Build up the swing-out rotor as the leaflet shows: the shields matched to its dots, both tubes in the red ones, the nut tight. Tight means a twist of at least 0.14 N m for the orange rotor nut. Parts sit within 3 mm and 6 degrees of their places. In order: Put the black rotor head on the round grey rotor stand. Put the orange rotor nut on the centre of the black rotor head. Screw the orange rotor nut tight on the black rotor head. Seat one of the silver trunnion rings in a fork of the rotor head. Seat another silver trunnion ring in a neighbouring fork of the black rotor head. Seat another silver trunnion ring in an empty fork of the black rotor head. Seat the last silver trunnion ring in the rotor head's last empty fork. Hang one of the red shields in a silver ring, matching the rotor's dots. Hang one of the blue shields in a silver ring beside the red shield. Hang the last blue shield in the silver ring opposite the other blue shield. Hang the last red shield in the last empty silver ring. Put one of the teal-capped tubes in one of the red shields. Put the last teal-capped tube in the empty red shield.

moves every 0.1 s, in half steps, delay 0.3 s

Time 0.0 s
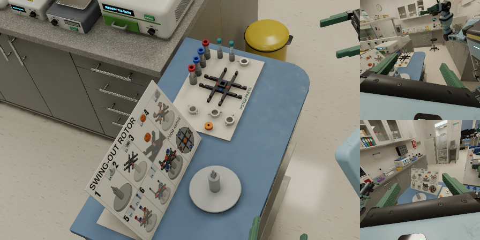C553 R572729477402509482482503598110e654793504 L531766364524506597589537475110e542822269

hold
B500498501
B500494505
B500489511
B499484517
B499479521
B499474525
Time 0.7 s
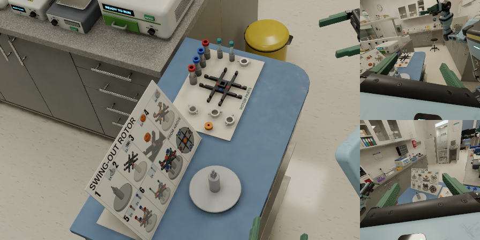C553 R571729477402509481481503598110e654793505 L531766364523506597590537476110e543822270

B499470529
B500468532
B500466533
B499464535
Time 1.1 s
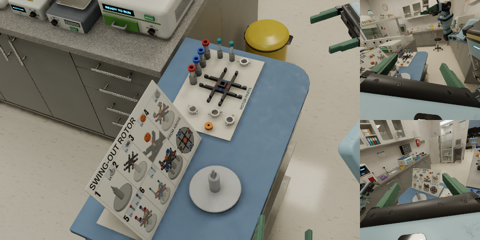C553 R565729482404509473474503596110e645793517 L535766366515506599591537483110e554822273

B499464535
B500465535
B500466533
B499468531
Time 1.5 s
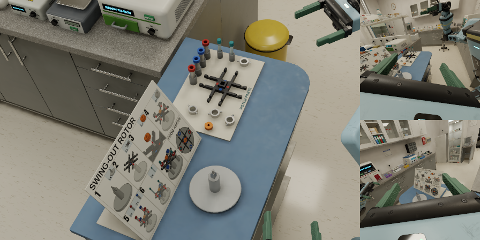C553 R557729489407509463464503593110e632793532 L539766370505506600592537493110e568822280

B499472528
B499476524
B500480520
B500485515
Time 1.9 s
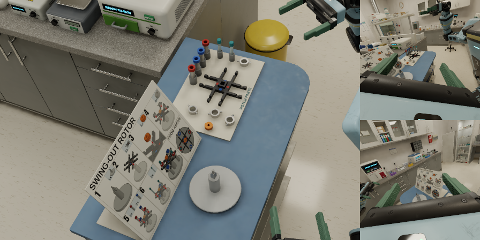C553 R549729494411509455455503589110e620793544 L542766374495506600593537502110e580822286

B500490510
hold
hold
hold
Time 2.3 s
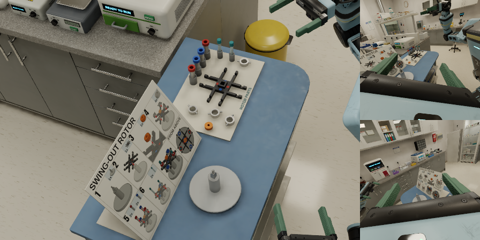C553 R544729496413509451451503587110e614793548 L543766376491507599593537506110e585822290

hold
hold
hold
hold
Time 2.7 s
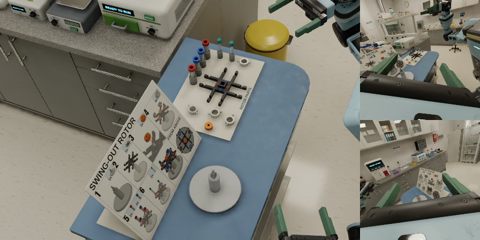C553 R544729496414509450450503587110e613793549 L543766376490506599592537507110e586822290

R496502499
R492504499499500497500
R487508499498500495500
R485510501498502493500e494498500
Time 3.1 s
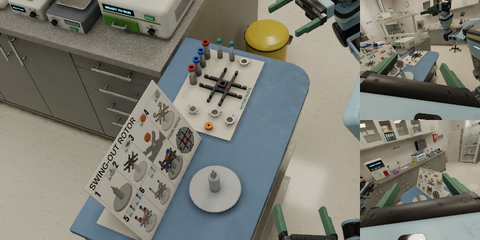C553 R544729496414509450450503587110e613793549 L543766376490506599592537507110e586822290

R478514500498502493500e488502498
R475516499497502490500e492498499
R472520500496502488500e494498500
R468522501496504488500e492498499
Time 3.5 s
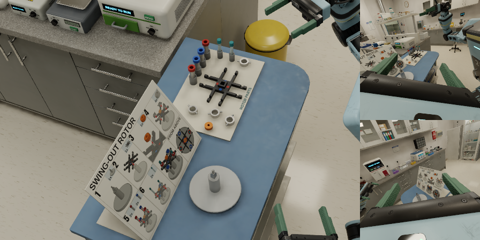C553 R541731496414512451451506587110e612793549 L543766376490506599593537507110e585822290

R464526499496504488500e492498499
R462530498497504486500e492496499
R460536500498506484500e492496499
R459538501498506482500e492494499
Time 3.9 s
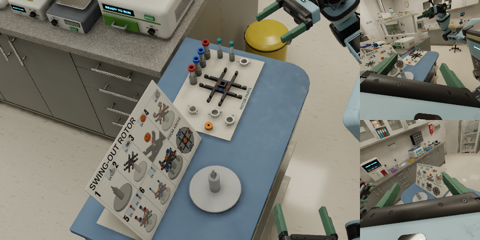C553 R534736496414519453454513588110e610792549 L543765376490506599592538507110e585822290

R456542503496506481500e492496499
R455546504496508481500e490494498
R455550504497510480500e488492498
R455552504499510480500e492492499
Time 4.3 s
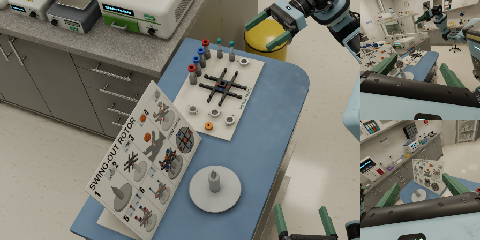C553 R526743496415528455459520589110e608791548 L543765376490506599592538507110e585822290

R457558507499510480500e491490496
R458562510500512478500e489490496
R460564510502514479500e492492499
R463568514502514479500e494492500
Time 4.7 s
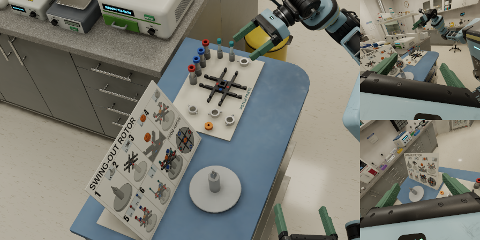C553 R516755497417540461469526591110e606789548 L543766376490506599592537507110e585822290

R465568519502514479500e491492496
R468566522503516480500e491488496
R470574523505516481500e493490497
R475574527505516481500e497492501
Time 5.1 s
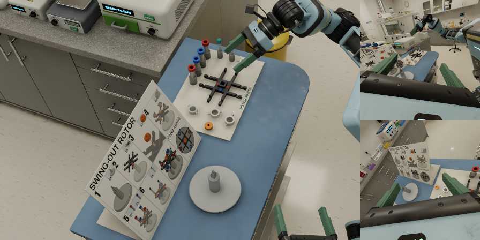C553 R507769499421553469483530594110e604787547 L543766376490506599593537507110e585823290

R480568529505516482500e494490498
R483570532507518481500e494492498
R487568534506518483500e494488498
R490572537506518483500e499494502
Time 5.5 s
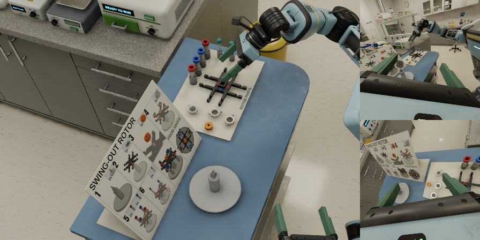C553 R501785505427565480499528596110e602785547 L543766376490506599593537507110e586822290

R493564540508516486500e496492499
R497558542508516486500e498492499
R502556539508516486500e498490499
R504558540509516486500e498498499
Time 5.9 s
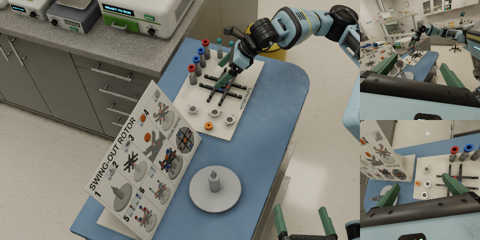C553 R498802514435576495517521596110e602783547 L543766376490507599593537506110e585823290

R504548540509514488500e500496500
R507548539508514490500e500494500
R507542537508514490500e502496501
R509534533507512492500e500496500
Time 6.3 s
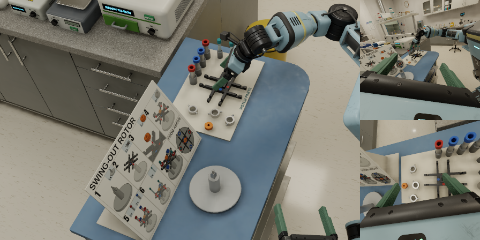C553 R499812521442581506528514595110e601782547 L543765376490506599592538507110e586822290

R508532529505510491500e502496501
R509528527505508493500e502496501
R508522524506508496500e504498501
R507518522506506496500e504498501
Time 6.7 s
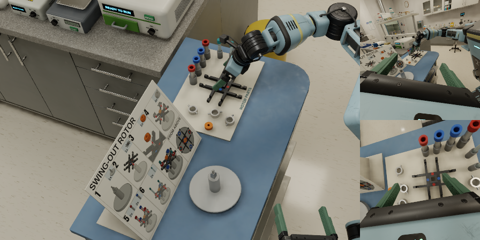C553 R500821529448584516538506592110e601781546 L543766376490506599592537507110e586822290

R506514517503504497500e502498501
R505510510501504496500e502498501
R502506505e500500500
R499502502e500500500
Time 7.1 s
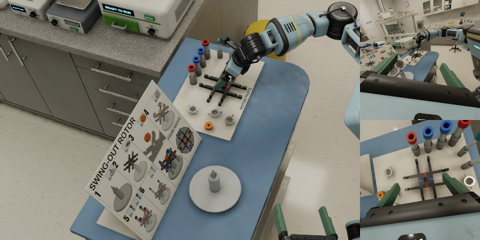C553 R502826534452585521542501591110e602780547 L543766376490506599592537507110e586822290

Re502500501
hold
hold
R499512502502500501460
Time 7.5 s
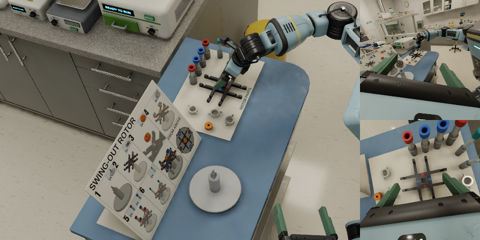C553 R502827536454586522544500590110e602780547 L543766376490506599592537507110e586822290

R497524507502502501460
R496536509500502500460
R496538511500500500460
R497540507500500500471
R499538502
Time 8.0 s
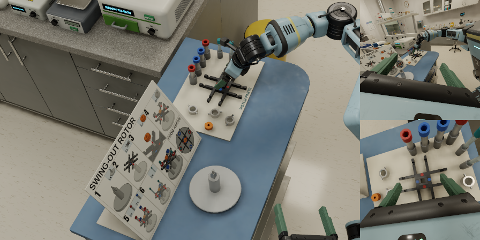C553 R502830537454586523544500590085e601781547 L543766376490506599592538507110e586822290

R500532500
R500522500
R500512500
hold
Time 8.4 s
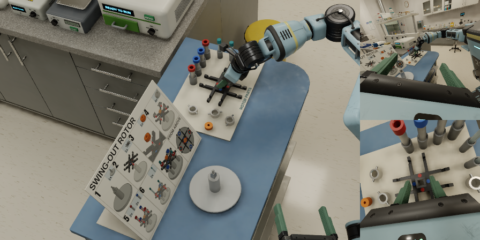C553 R502838538454586523544500590048e601783546 L543766376490506599592537507110e586822290

hold
R500500500500500500471
hold
hold
